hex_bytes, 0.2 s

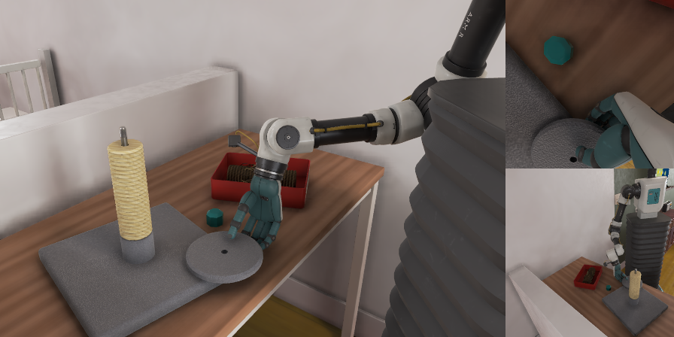R -27 493 692, -50 45 -74, 26 89 37, 29, tips 15 25 125, 21 69 125, 4 69 125, -12 69 122, -28 71 109. Base. Camera 536, 1 44 90, 100 -1 0

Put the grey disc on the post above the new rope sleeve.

800800800800800800CEB7FE85D7FF8017C57FE8007BC7FA8007B48007FF7C1800800800800
